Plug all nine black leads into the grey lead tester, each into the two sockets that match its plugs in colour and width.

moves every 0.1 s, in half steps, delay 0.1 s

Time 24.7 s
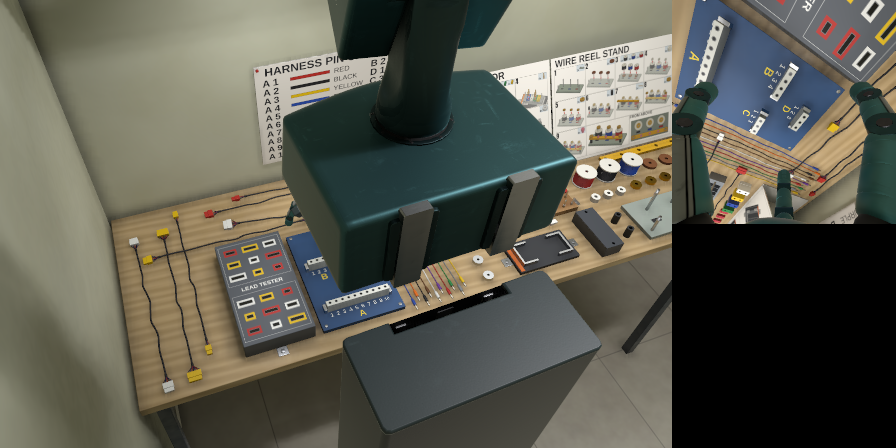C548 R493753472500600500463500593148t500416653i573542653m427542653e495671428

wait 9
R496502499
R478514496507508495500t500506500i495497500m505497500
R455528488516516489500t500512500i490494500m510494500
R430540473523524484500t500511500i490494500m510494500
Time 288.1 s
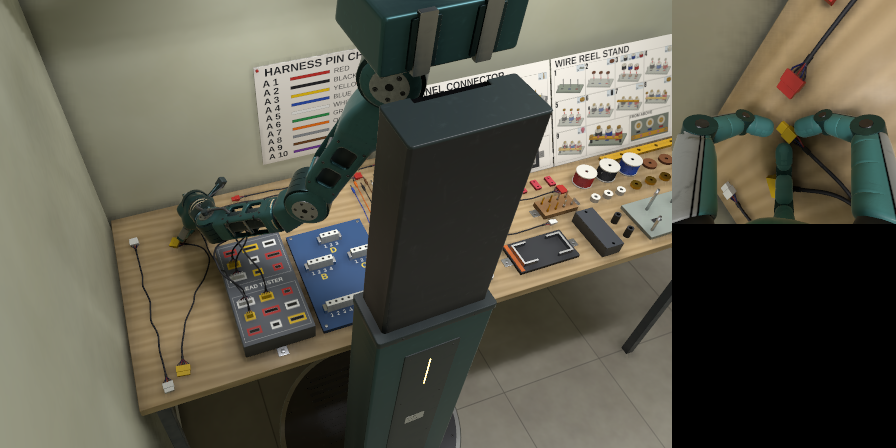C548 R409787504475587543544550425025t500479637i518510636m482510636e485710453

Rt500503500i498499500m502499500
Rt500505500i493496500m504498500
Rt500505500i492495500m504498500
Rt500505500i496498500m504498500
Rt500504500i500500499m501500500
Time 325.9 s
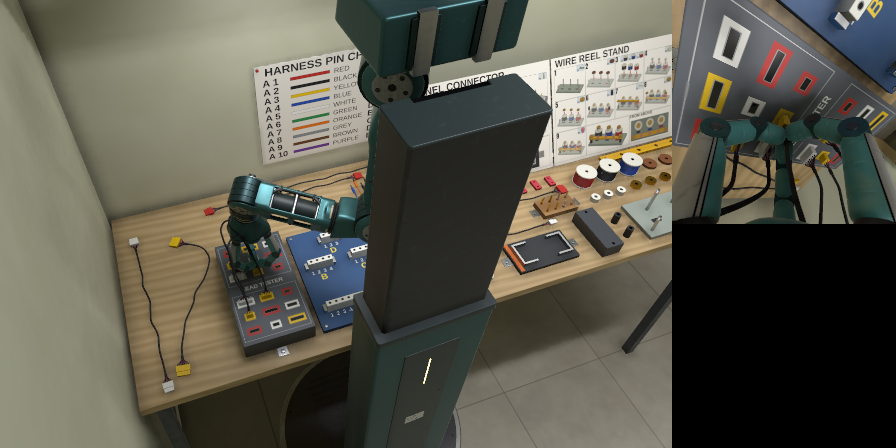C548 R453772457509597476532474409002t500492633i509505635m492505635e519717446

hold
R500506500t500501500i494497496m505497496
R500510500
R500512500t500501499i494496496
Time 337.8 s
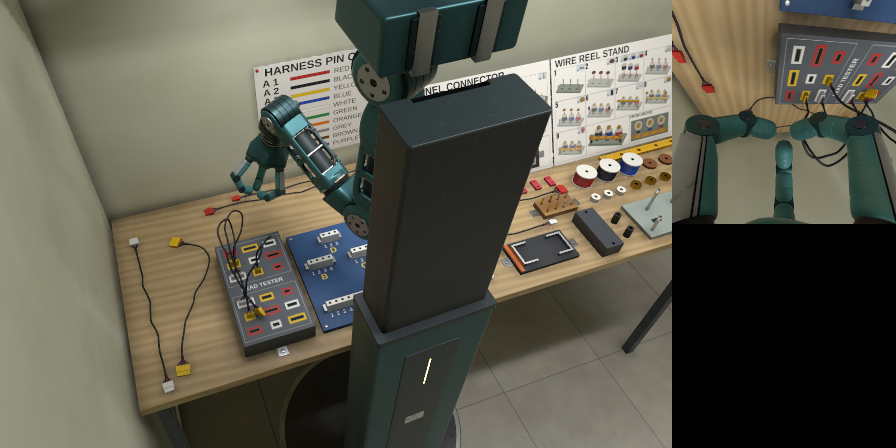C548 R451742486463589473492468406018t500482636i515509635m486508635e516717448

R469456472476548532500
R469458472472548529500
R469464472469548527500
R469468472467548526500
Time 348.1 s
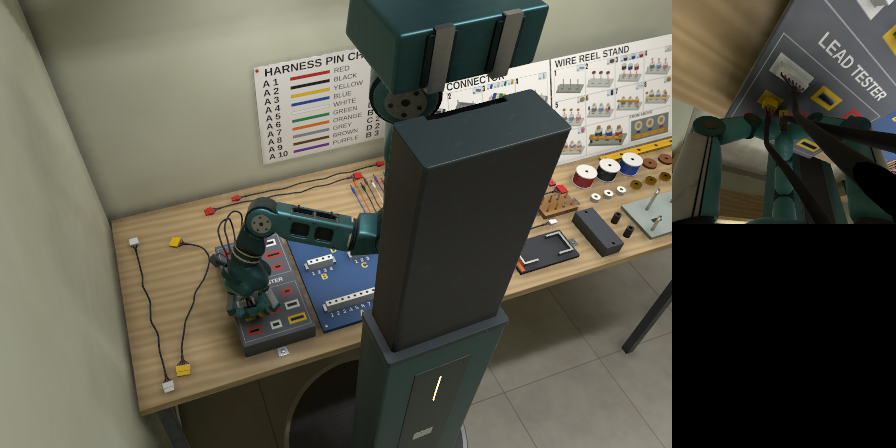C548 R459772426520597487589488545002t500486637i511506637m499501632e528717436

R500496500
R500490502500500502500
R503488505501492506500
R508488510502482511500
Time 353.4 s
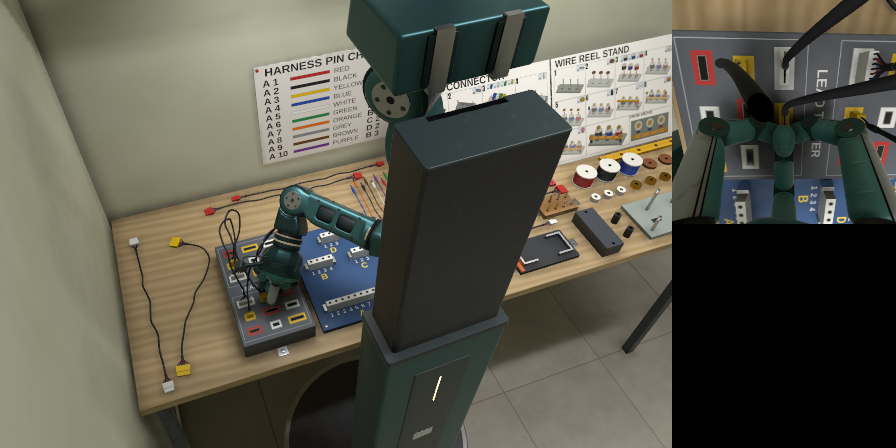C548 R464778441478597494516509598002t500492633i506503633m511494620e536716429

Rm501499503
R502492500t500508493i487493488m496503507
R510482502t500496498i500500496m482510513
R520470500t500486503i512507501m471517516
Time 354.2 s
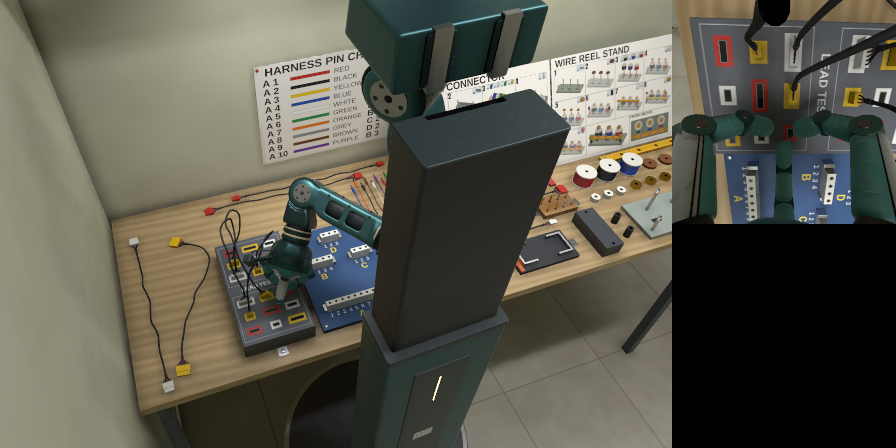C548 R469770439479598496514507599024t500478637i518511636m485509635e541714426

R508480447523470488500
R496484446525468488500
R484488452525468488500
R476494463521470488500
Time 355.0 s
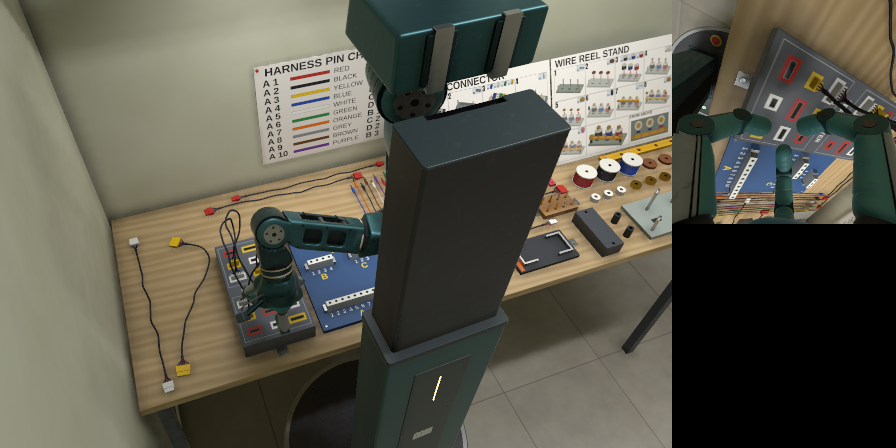C548 R466766424491597523471475593030t500477636i520512636m480511637e531717438

R477516547
R483518546500500500500
R485516538
R489514528
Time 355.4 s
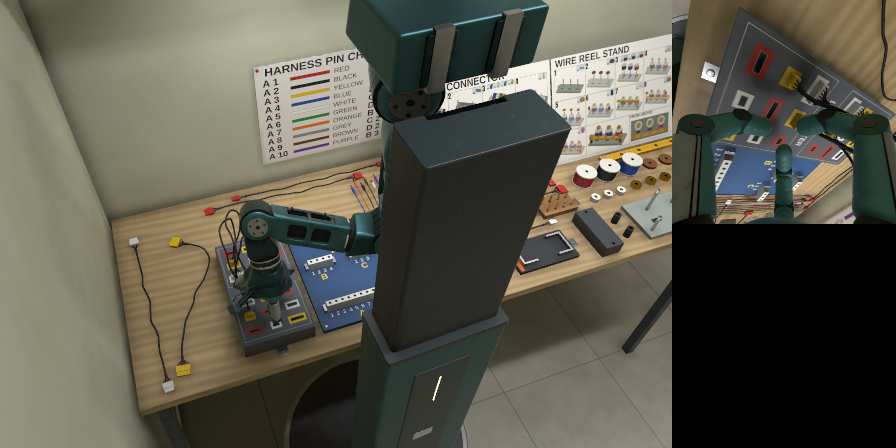C548 R461769433492597524468475591030t500477636i520512636m480511637e526717437

R492516519
R496512511
R501508506i501501502
R503506505500500498500
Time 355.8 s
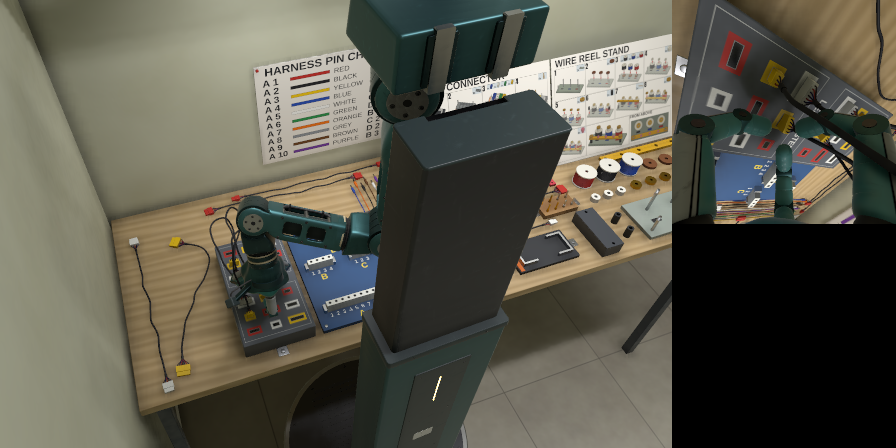C548 R459771437491597524468474591029t500477636i519511634m480511637e524717436

Ri502501503
Ri502501504
hold
Ri503501504
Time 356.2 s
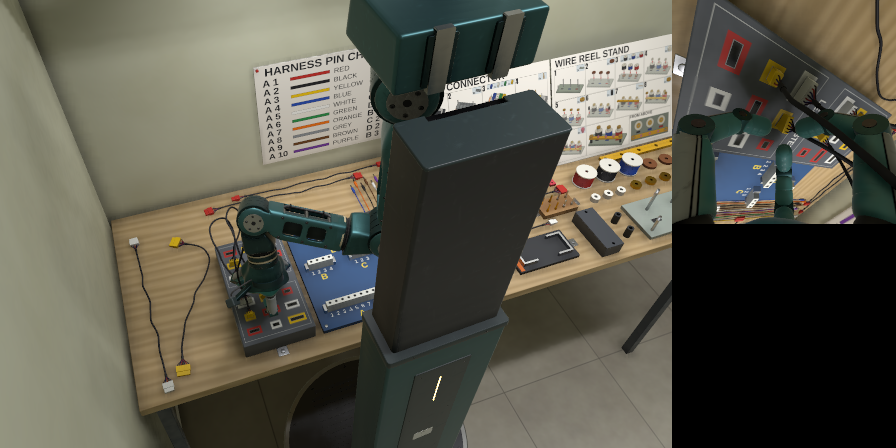C548 R459771438490597524468474591029t500477636i519511635m480511637e524717436

hold
hold
hold
hold
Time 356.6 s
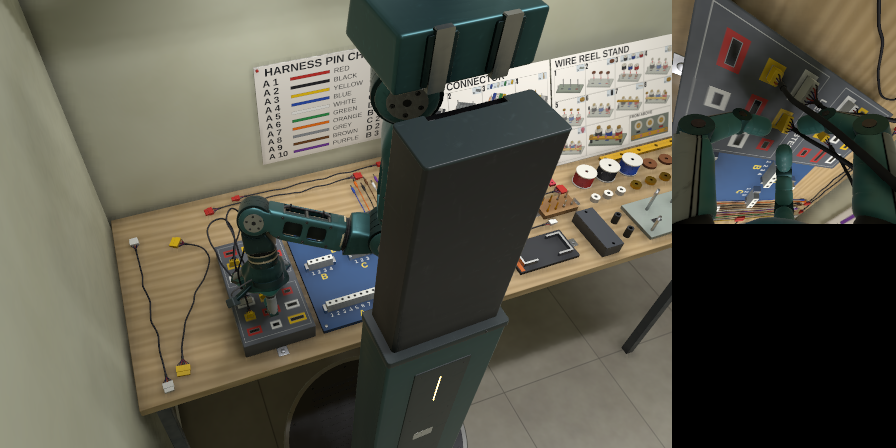C548 R459771438491597524468474591031t500477636i521512638m480511637e525717436

Ri500500499
R502504502t500505500i494497499m504497500
R506506503501502496500i494497499
R509508504t500504500m505497500
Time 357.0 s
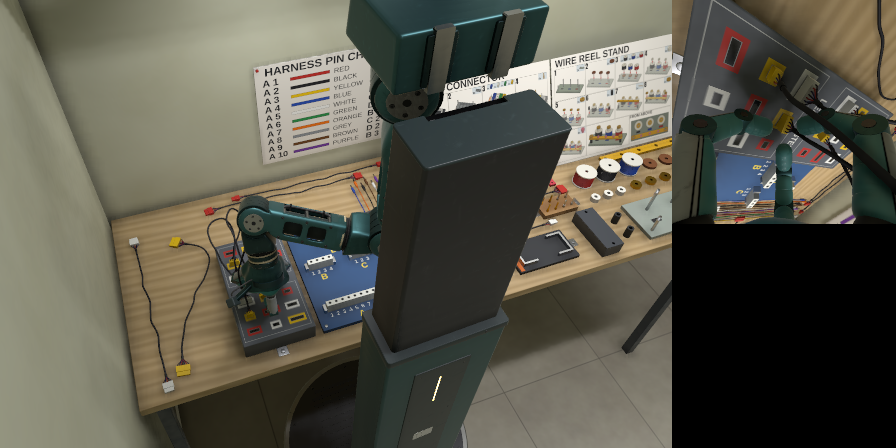C548 R459771438491597524468474591026t500479637i519511637m482510637e525717436

R508508503t500504500i500500499m504498500
R506504503
Rt500502498i494496497m505497497
Rt500501500i498499500m501500500
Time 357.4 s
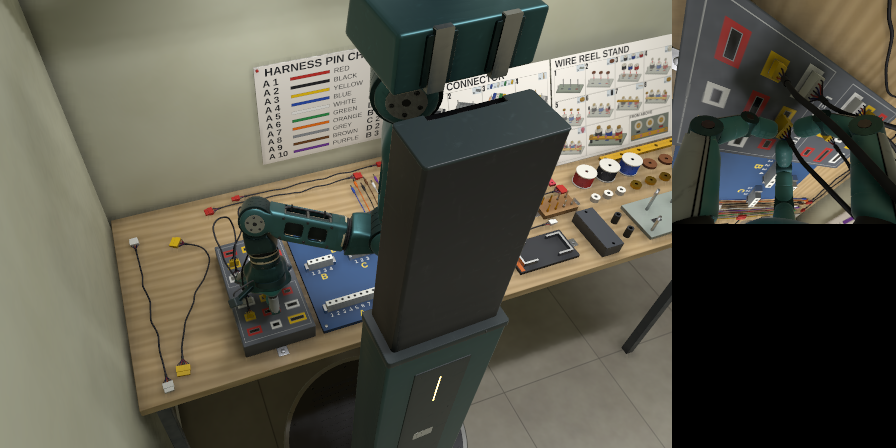C548 R461772439492597525468474591018t500484636i517510636m487508637e525717436

R500500500t500501499i498499499m502499499
Rt500506497i494497496m507496495
Rt500500501i499499501m498501501
hold
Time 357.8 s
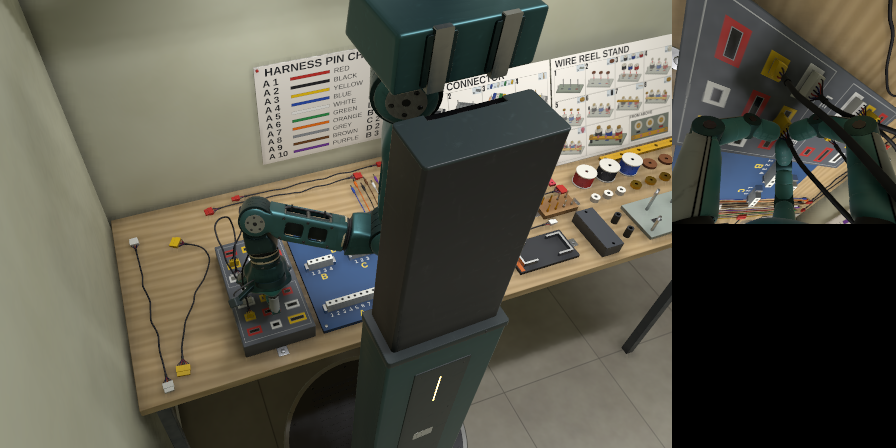C548 R461772439492597525468474591009t500487635i513507634m491505634e525717436

hold
hold
hold
hold
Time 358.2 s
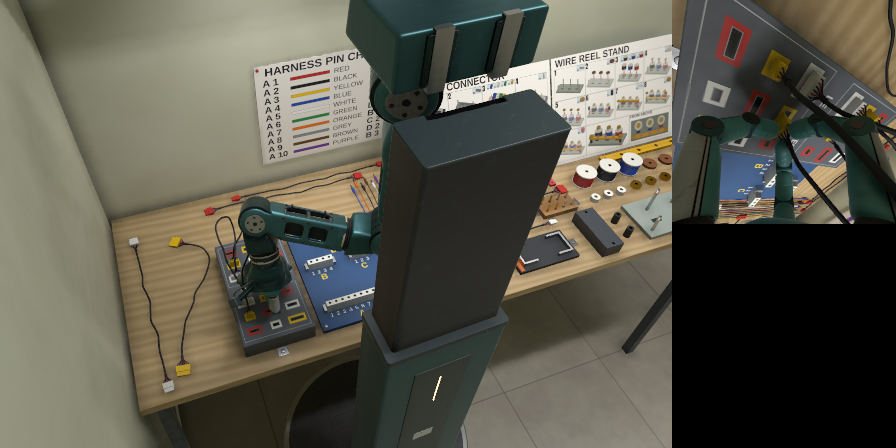C548 R461772439492597525468474591014t500485637i513508636m487508636e525717436

hold
R499502504500490500500
R501504508500480500500
R499504508500472502500
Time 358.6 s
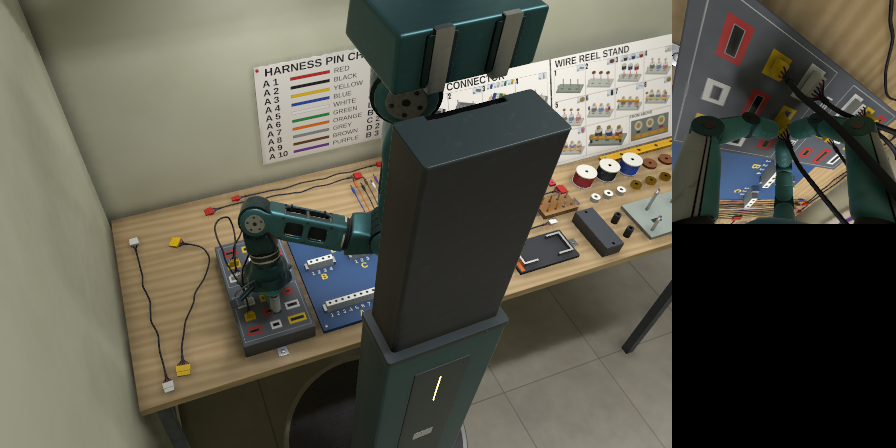C548 R461773439491597524463474589014t500485637i513508636m487508637e525717436

R497504506500470502500
R497506504500474502500
R500506502500484502500
hold
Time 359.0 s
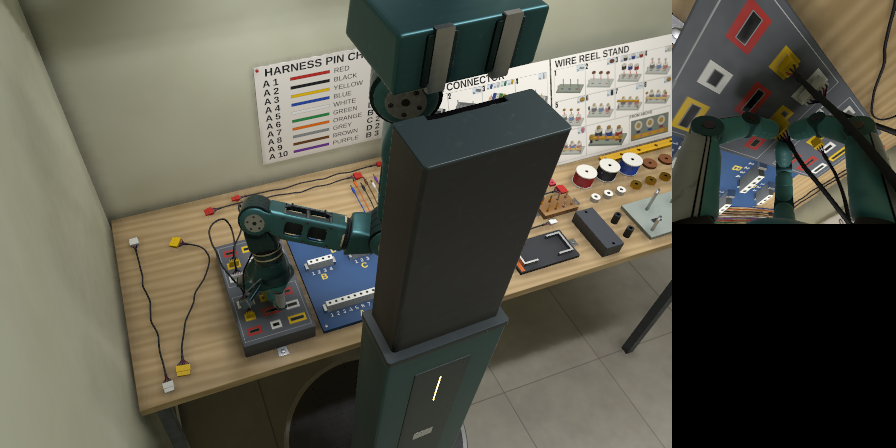C548 R460773441485596521447474581014t500484637i513507635m487508637e525717436

Ri501501502
Rt500501499
Ri502501503
hold
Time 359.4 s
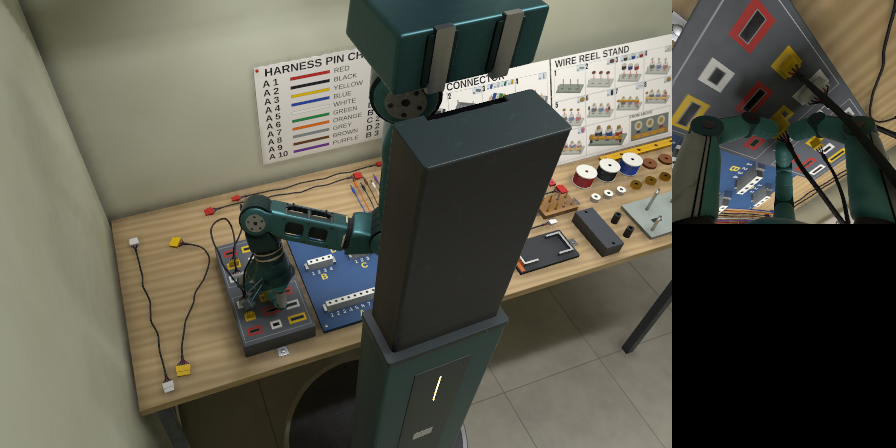C548 R460773441484596521446474580014t500484637i512507635m487508637e525717436

hold
Ri502501503
Ri503501504
R500502498
hold
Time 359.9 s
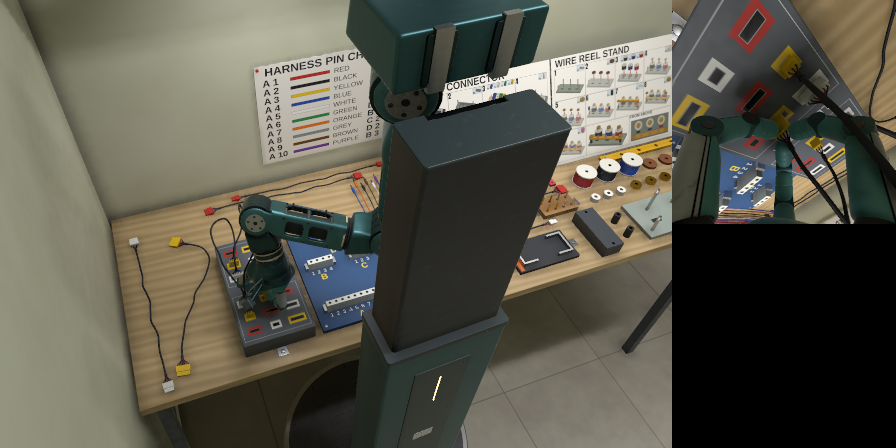C548 R460773441484596521446474580014t500485636i513507635m487508637e525717436

R498502498
R496500497
hold
R498502498i502501502
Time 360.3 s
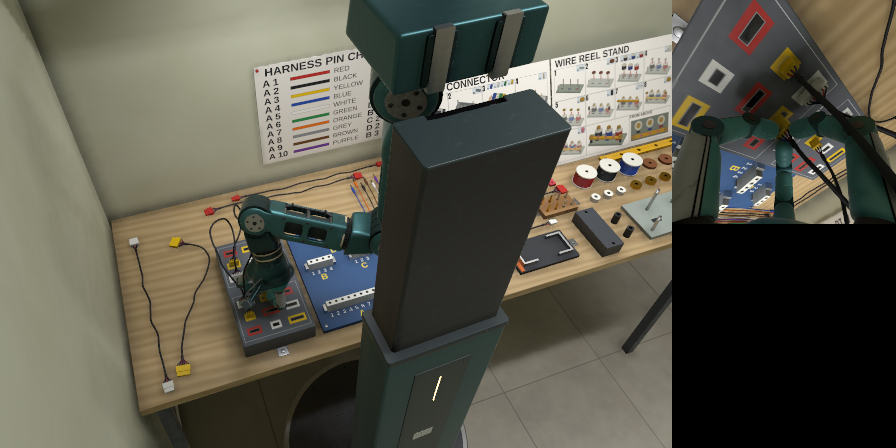C548 R460773440484596521446474580014t500485636i514508637m487508637e525717436

hold
Ri500500499
hold
hold
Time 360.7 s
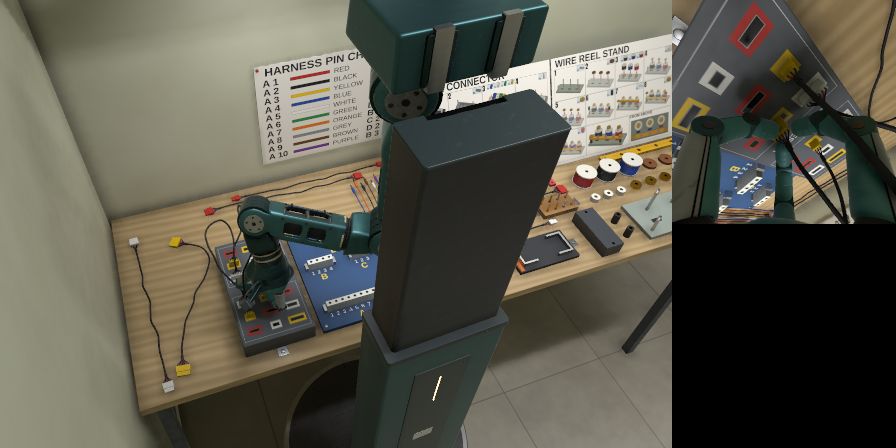C548 R460773440484596521446474580015t500485636i515509639m487508637e525717436

Rt500496501i503502499m497502500
Rt500490501i509505499m492505500
Rt500491500i510506499
Ri509505499
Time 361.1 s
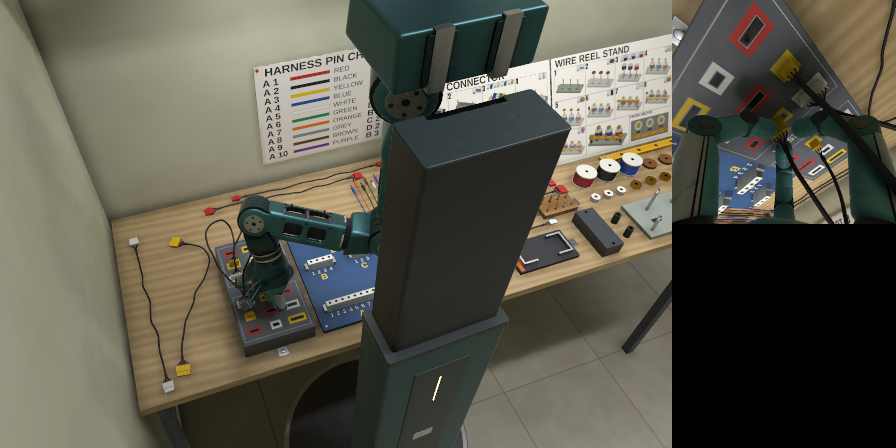C548 R460773440484596521446474580022t500481637i517510637m484510636e525717436

Ri507504500
hold
hold
R496496497500504500500i502501501
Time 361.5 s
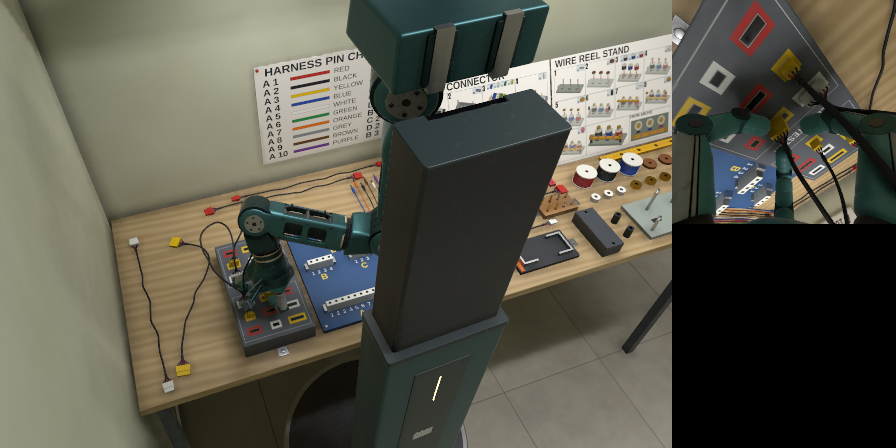C548 R460773440484596521446474580035t500475636i524514635m479512637e525717436

R496494497498510500500
R497494495495522495500i501501501
R499494494492536488500i500500501
R501494492490542486500i500500501
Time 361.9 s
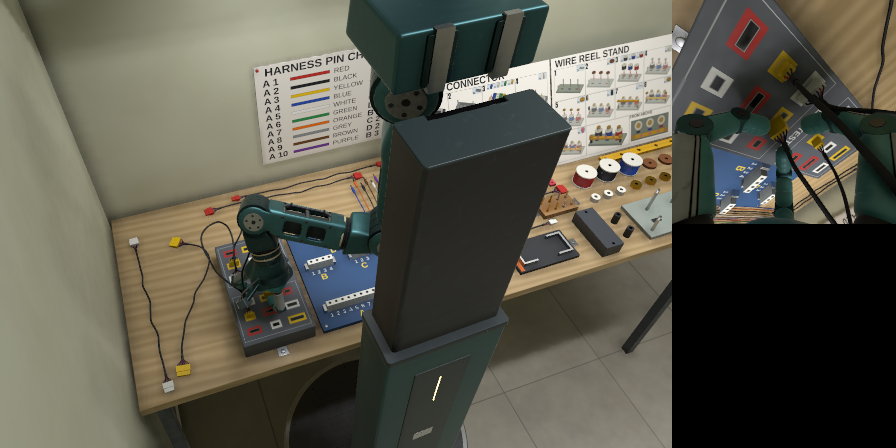C548 R460772439487597521453476585035t500475636i524514636m479512637e524717436

R503496492490542486500i499499501
R503500494492534488500
R503502496493522493500i498499500
R502500498496512497500
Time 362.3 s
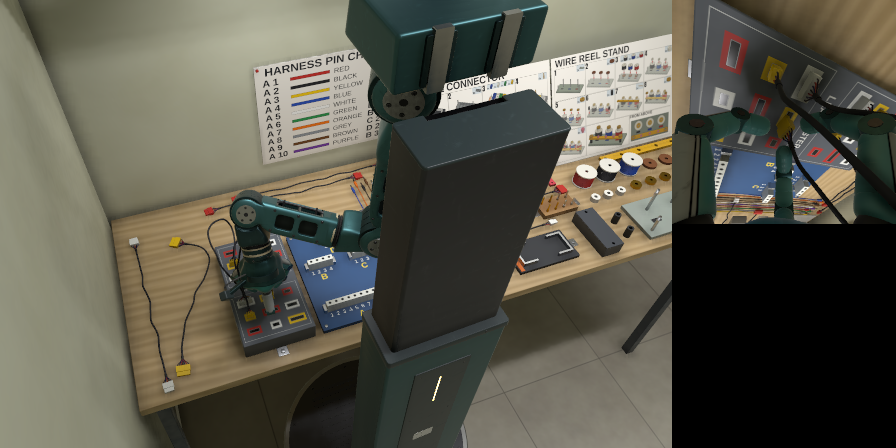C548 R461771438503599515478486596035t500475636i524514637m479512637e520717437

Ri498499499
R500500500
hold
hold
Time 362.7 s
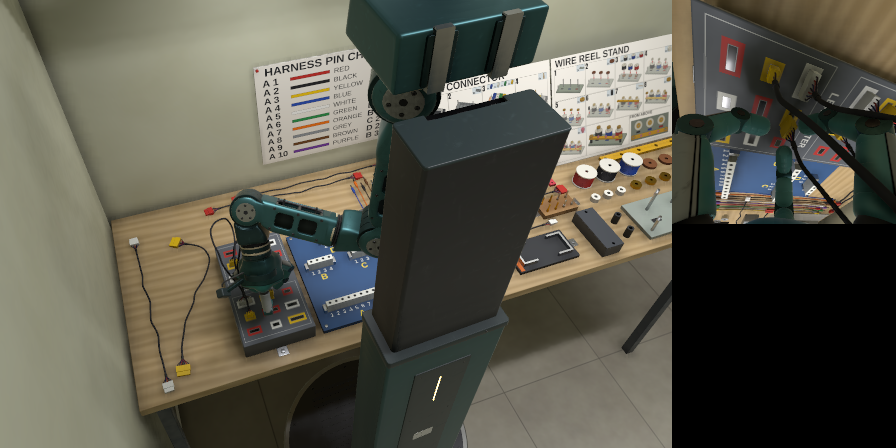C548 R461771437505599514483487598033t500475636i522513636m479512637e520717437

R502506498499500504500
R504512499499500508500
R504512499499500508500
R502508500
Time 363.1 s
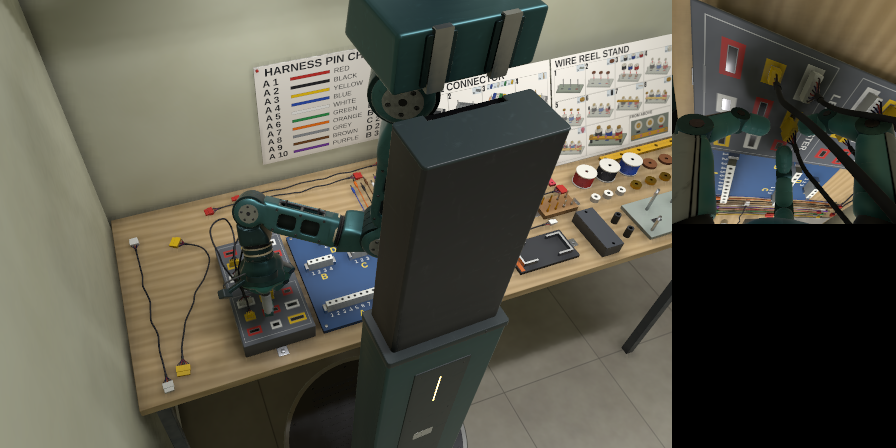C548 R461773437502599513484487598033t500475636i522512636m479512637e522717437

hold
hold
hold
hold
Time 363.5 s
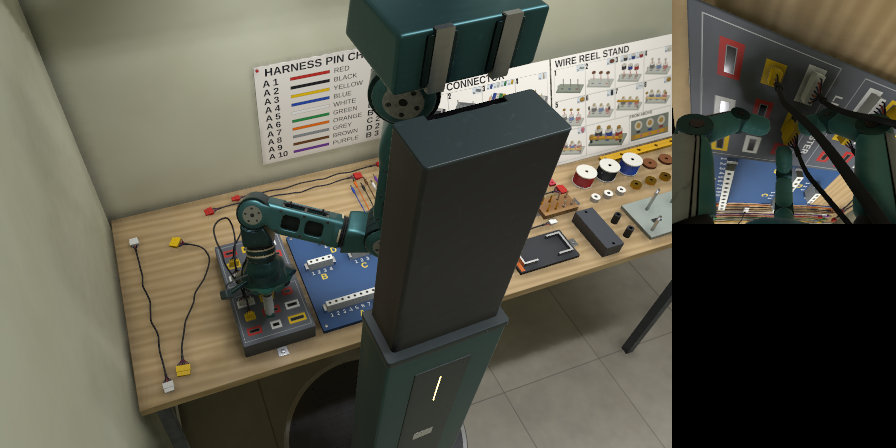C548 R461774437500599513484487598033t500475636i522512636m479512637e523717436

Rt500502500i498499500m502499500
Rt500507500i494496500m507496500
Rt500511500i490494500m510494500
Rt500500499i499499500m502499499
Rt500501497i493496494m507496494
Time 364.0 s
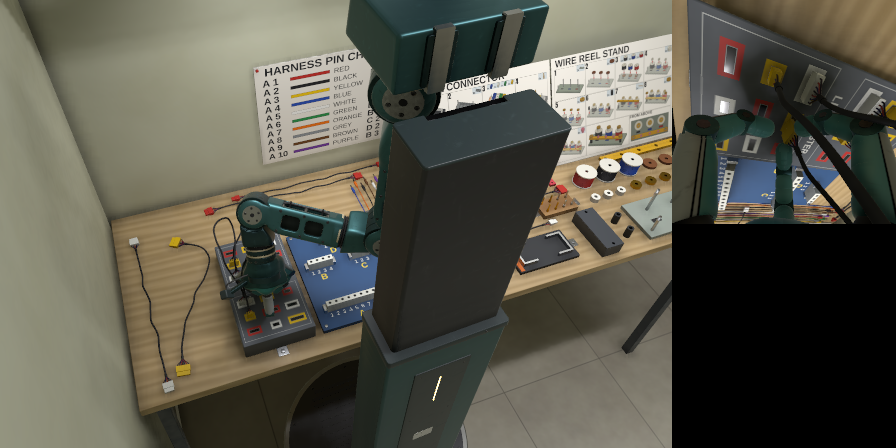C548 R461774437500599513484487598023t500482636i518510637m482510638e523717436

Rt500505494i487492488m514492488
Rt500512492i481489484m519489484
Rt500509495i481489485
Rt500503499
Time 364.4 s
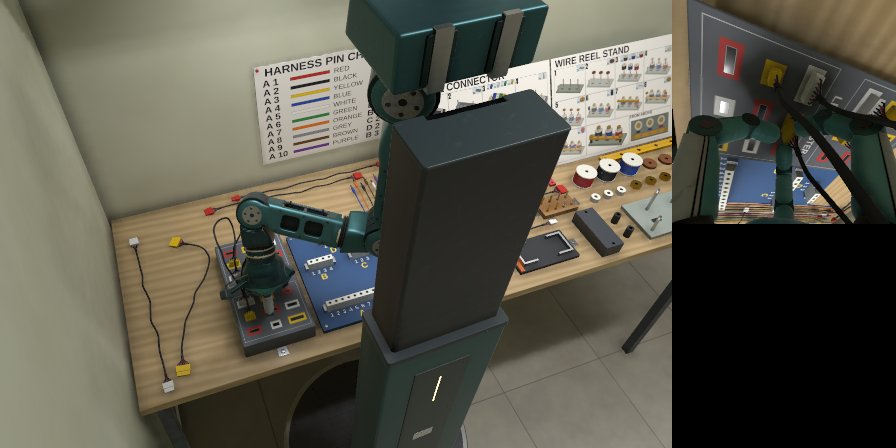C548 R461774437500599513484487598019t500488630i518510636m482510637e523717436

hold
hold
hold
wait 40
R500498500502494500500
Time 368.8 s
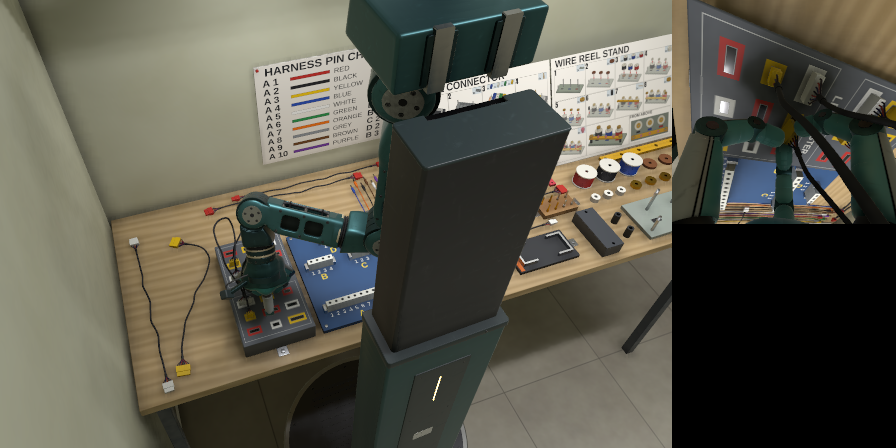C548 R461774437500599513484487598017t500491629i518510637m482510637e523717436

R498496500506484503500
R496498501509474506500
R498500502511468506500t500504500i478487484m522487484
R498502502508478503500
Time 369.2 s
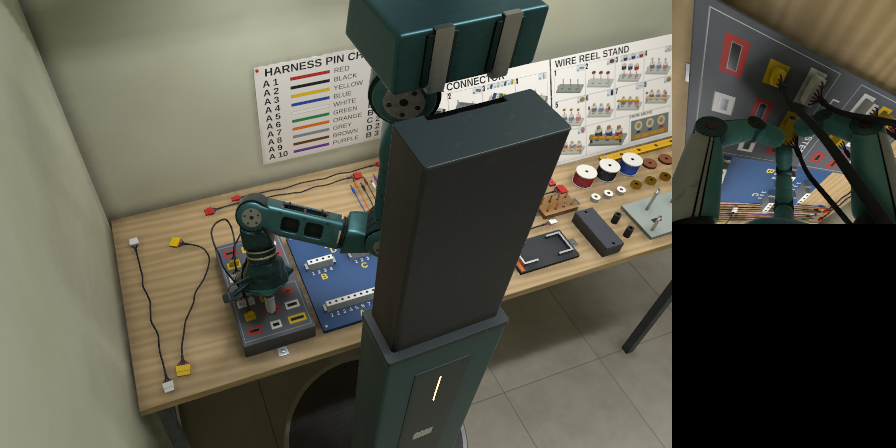C548 R461773437496599517473483595017t500491629i518510637m482510637e523717436

Rt500503499m522487483
R500506500t500503499i477487482m524486481
R500508500i476486482
R500508498
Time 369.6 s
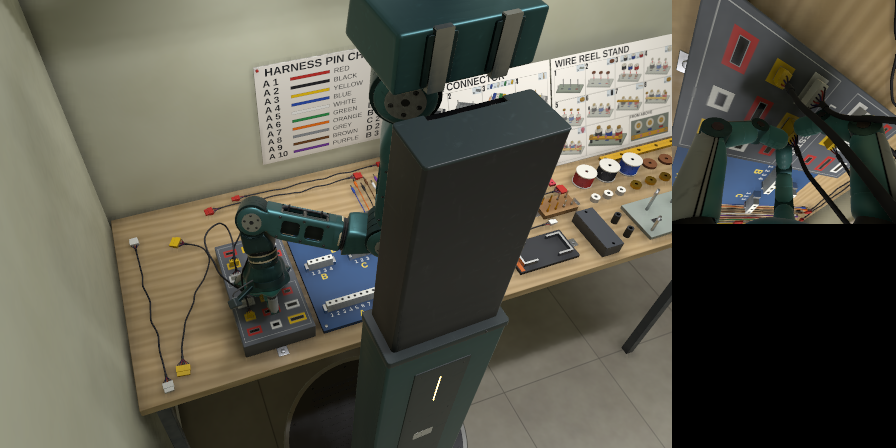C548 R460774438493598519465480591014t500495629i518510638m482510638e524717436

hold
R500508498t500500501
R500508498i477487484m524486482
Ri478487484
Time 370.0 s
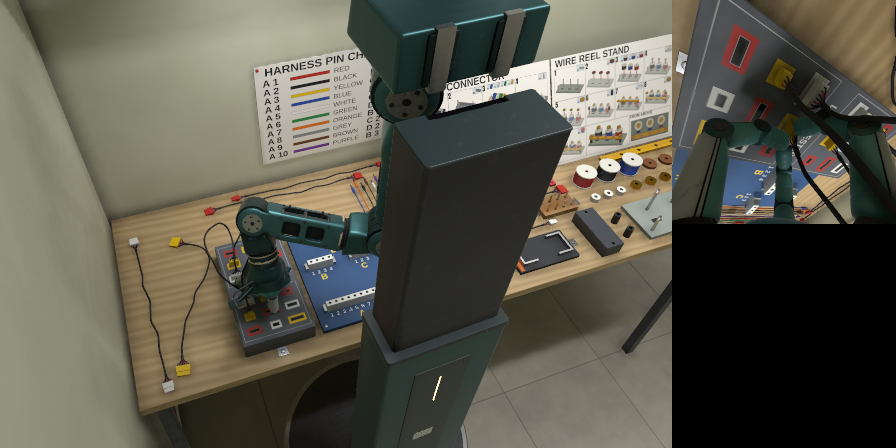C548 R460774438493598520465479591013t500497629i517510637m482510639e524717436

Ri478487485m523487483
Rt500499501i479488486m522487484
R500510498502500498500i480488487m521488485
R498512498505500497500t500498501
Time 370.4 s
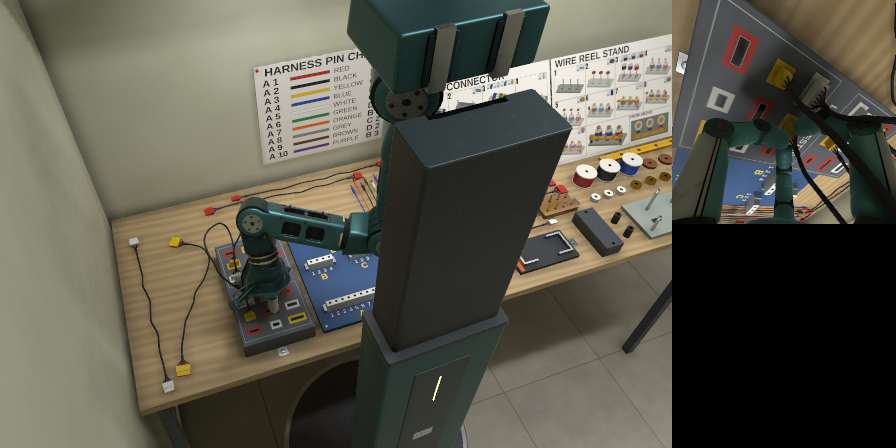C548 R460774438493598520465479591013t500496630i517510638m482510639e524717436

R498514498i481489487m521488486
R498514498t500499501
R498516498
R498518500i481489487m522487485
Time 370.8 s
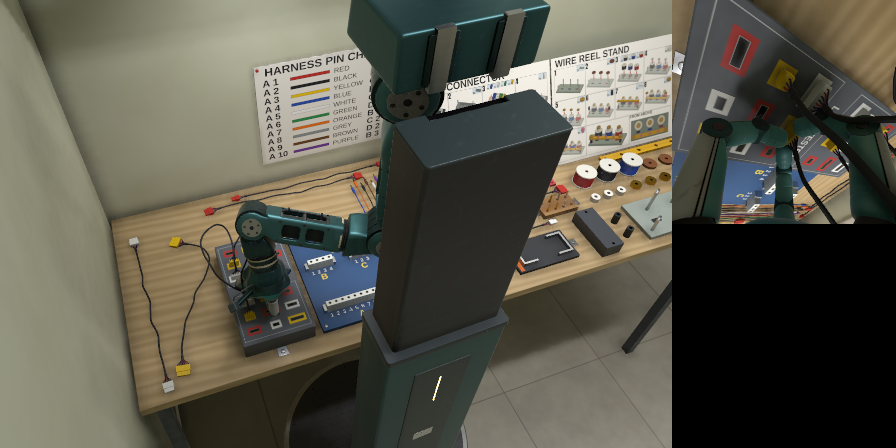C548 R461775437494597522465477591014t500495631i517510637m481511639e523717436

R498518500t500501499
R498516500
R498516500
R498516500
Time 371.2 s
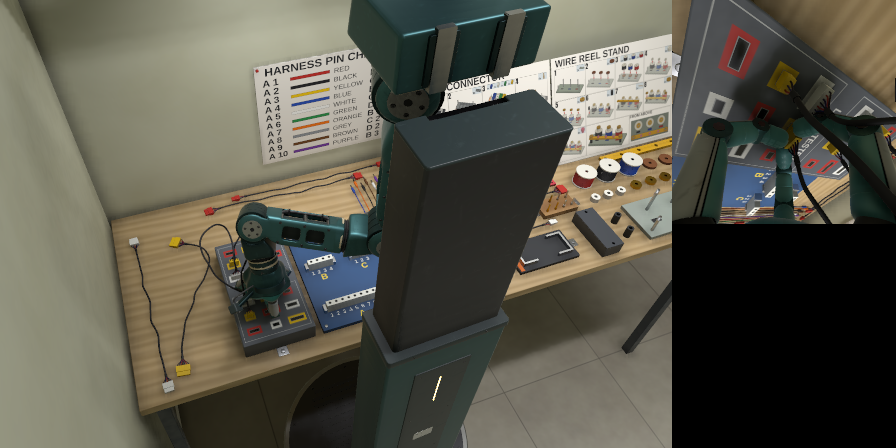C548 R460776437493597522465477591014t500495630i517510637m481511639e524717436

Rt500500501
R498516500i481489488
hold
Rm522487485
Rt500499500i482490489m521488486
R498512500501500496500
R498508500503500492500
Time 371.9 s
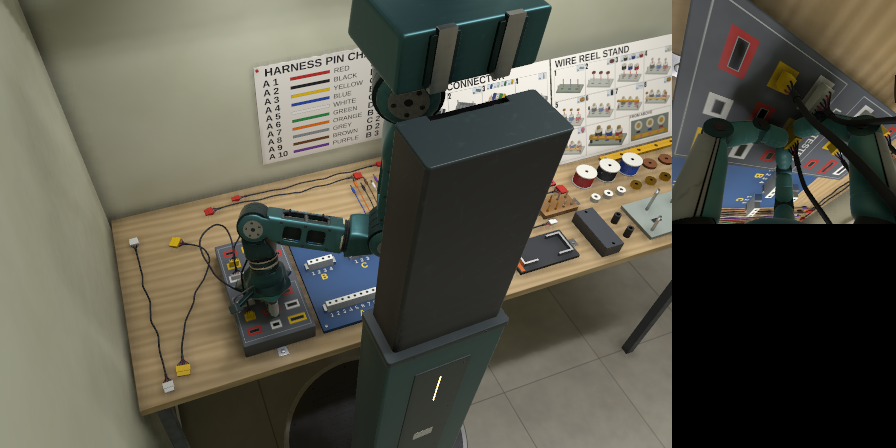C548 R460776437493597522466477591014t500495631i517510637m481511639e524717436

R496508499504500489500
R496506499503500484500t500501500i482489488m521488485
R496506499503498482500
R496508499505498483500
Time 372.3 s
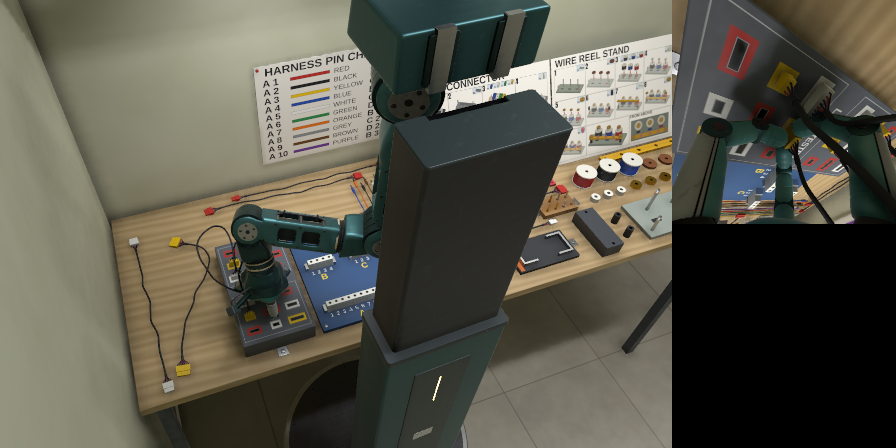C548 R460776437498597525465476591014t500495631i516509638m481511640e521717437

R496512497504500487500m521488485
R496514497502500490500t500499500i483490489m521488486
R496518497501498494500t500499501m520488487
R496520499501498496500t500498501i484491490m520489487
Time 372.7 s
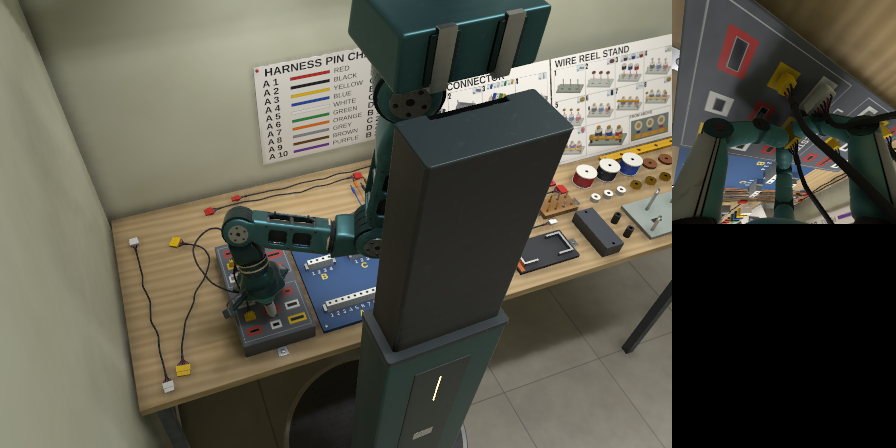C548 R460776437504596527464476590014t500495631i516509638m481511640e517717437

R498520498499498496500
Ri485491490
hold
Rt500501499i484491489m521488486
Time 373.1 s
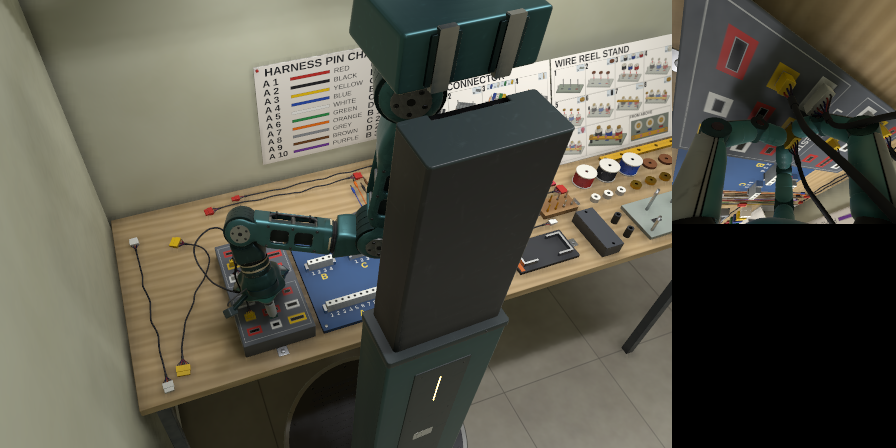C548 R460776438503596527464476590015t500493632i516509638m481511640e518717437

Ri483490488m521488485
R498514500498498500500m522488485
R500508500497500508500
R500504500496500509500t500501500
R500502498496500511500
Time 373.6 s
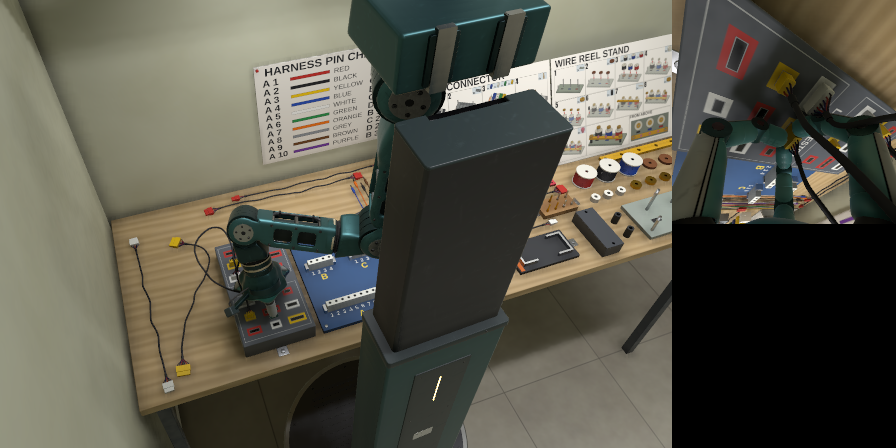C548 R460776437499597525465476591014t500494631i516509638m481511640e520717437

R500500498497500508500i483490488
R500500500t500499501i483490489m520489487
R500500500500498500500i484491489m519489488
Rt500493505i494496497m508495496
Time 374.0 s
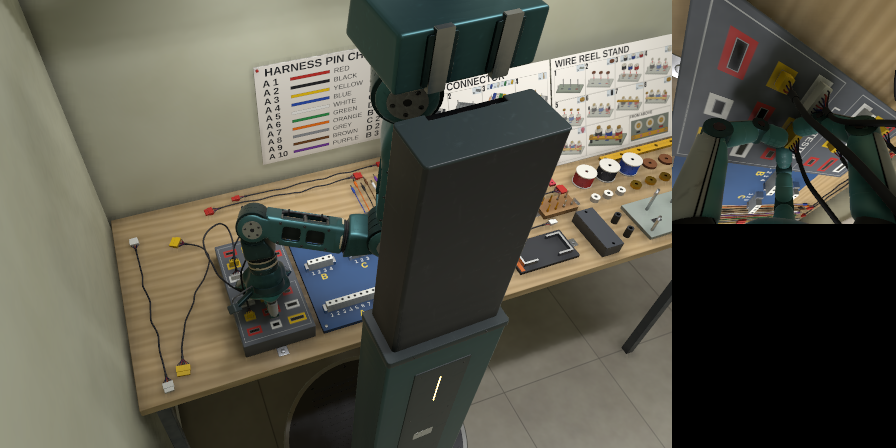C548 R460776437494597523467476591014t500495631i517510639m482511640e524717436

Rt500491505i495497497m507496496
Rt500487503i500500496m503499494
Rt500488501i503501495m500500494
Rm499500494
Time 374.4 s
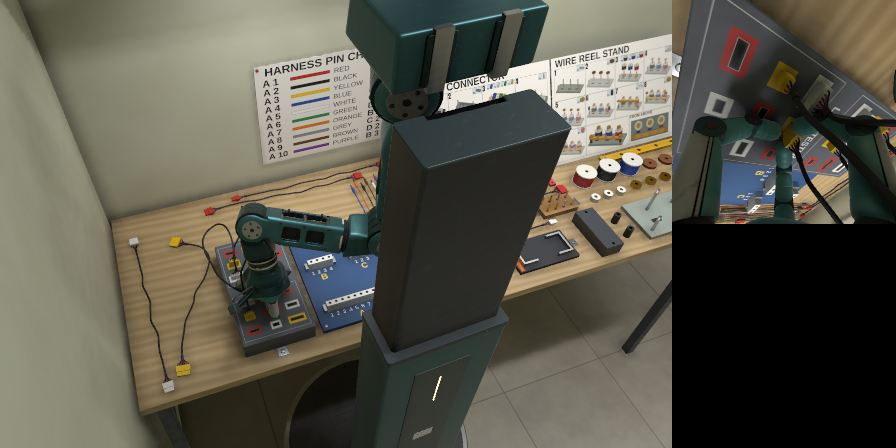C548 R460776437494597523466476591021t500485636i517510639m482510639e524717436

R500500500i502501497
Ri502501499m499501499
Rm499501501
Ri501501501m499501503
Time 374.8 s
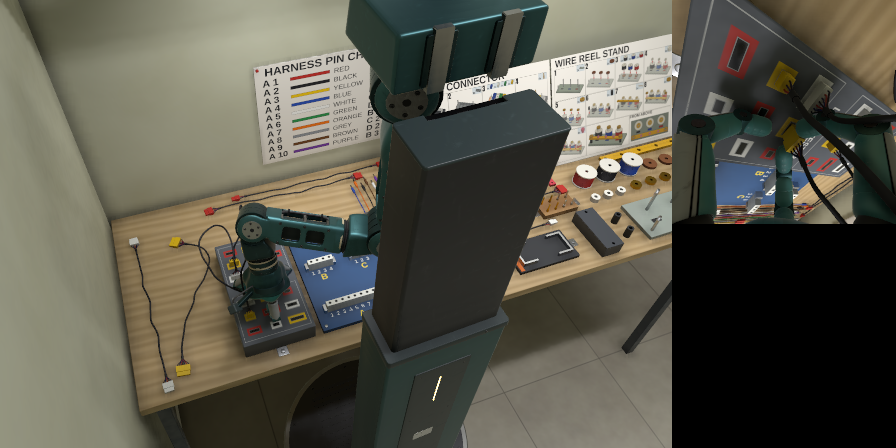C548 R460776437493597523466476591029t500477636i520511634m481511633e524717436

hold
Ri501500502
hold
hold
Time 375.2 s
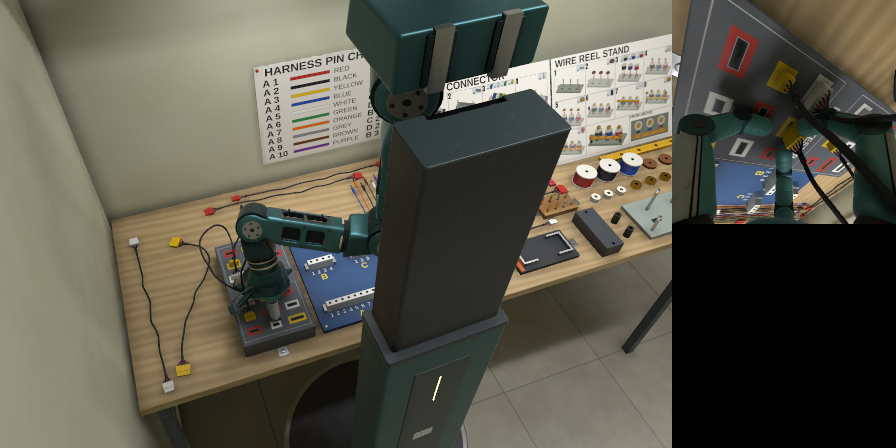C548 R460776437493597523466476591031t500477636i521512636m480512636e524717436

R500496500496500499500i500500501
R502492500492502499500
R502490500488502500500i499500501
R500490500488502500500
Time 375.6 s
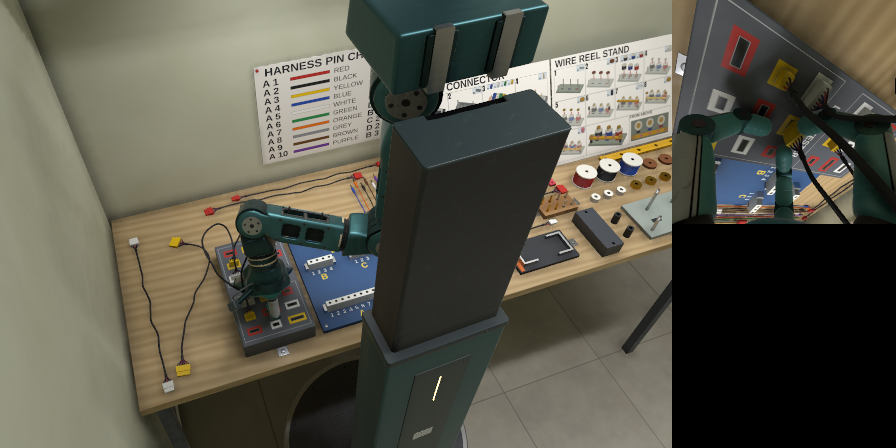C548 R461775437494598519467480592031t500477636i521512637m480512636e524717436

R500494500492500499500i499500500
hold
hold
hold
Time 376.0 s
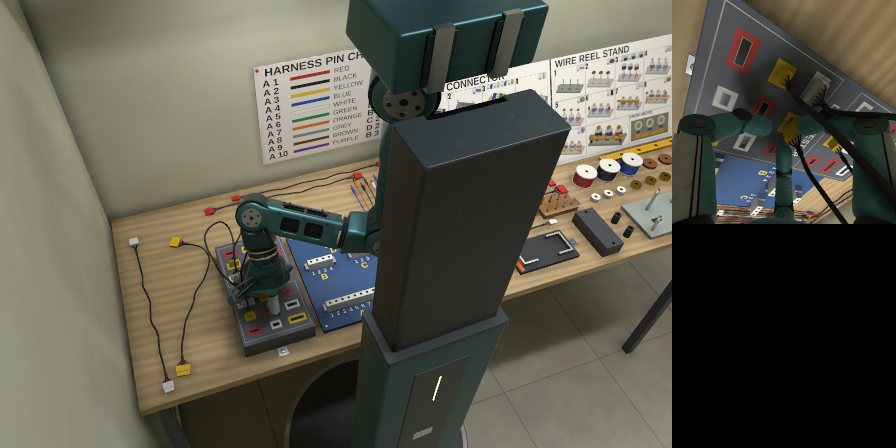C548 R461774437495599514467485593030t500477636i520512637m480512636e523717436

hold
R498500502500516500500
R496502501498530500500
R496502501498530500500
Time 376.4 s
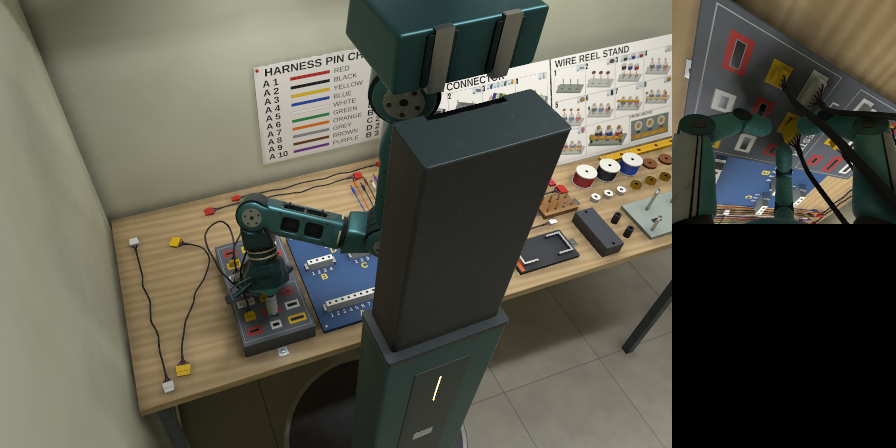C548 R460774437496599515474485595030t500477636i520512637m480512636e523717436

R498500502498524500500
R500500502498514500500
hold
R500500500
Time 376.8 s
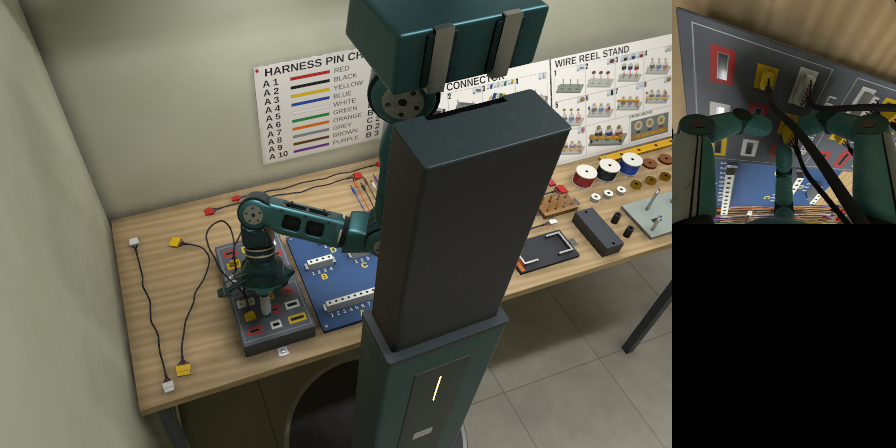C548 R460774438499599514488486598030t500477636i520512637m480512636e524717436

hold
Rt500503500i497498499m502499500
Rt500508500i492495499m507496500
Rt500501499i498499498m502499499
Rt500504497i493496495m508496495
Rt500508494i486492489m514492489
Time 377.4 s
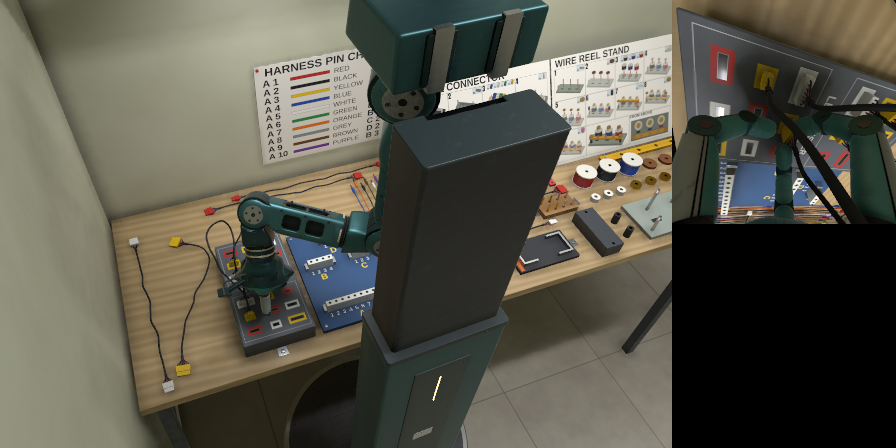C548 R460774438498599514488486598023t500482636i518510637m482510637e524717436

Rt500512492i481489485m519489485
Rt500508495
hold
Rt500500501
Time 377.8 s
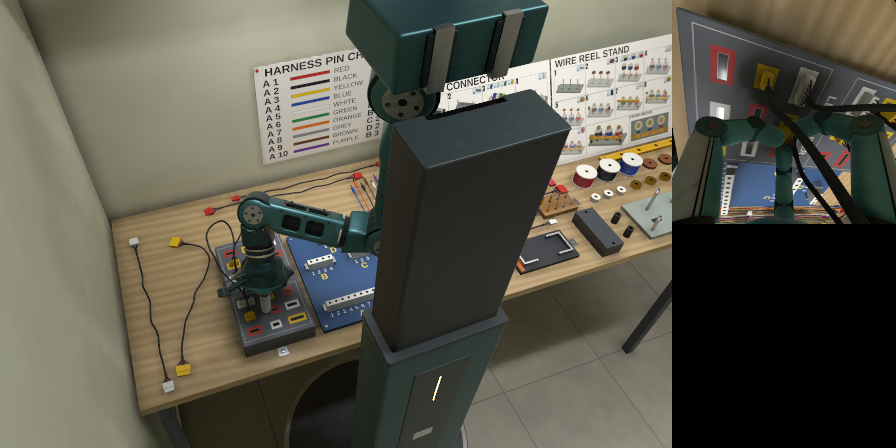C548 R460774438498599514488486598017t500492628i518510636m482511637e524717436

hold
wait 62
R500498500500490500500
R502496500500480498500
R502498500498476498500
